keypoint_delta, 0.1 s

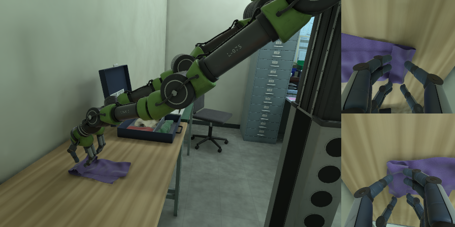R -337 476 862, -16 98 -8, 98 14 -16, 21, tips 0 -19 145, 12 18 146, -12 19 146. L -347 478 780, -13 98 13, -98 -15 15, 26, tips 0 22 146, 12 -21 147, -12 -21 147. Base. Camera 1356, 1 31 95, 100 -5 0

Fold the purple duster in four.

R509488498501500499492500500t500500500i500500500m500500500 L505489497502500499493499499t500500500i500500500m500500500 B500500500
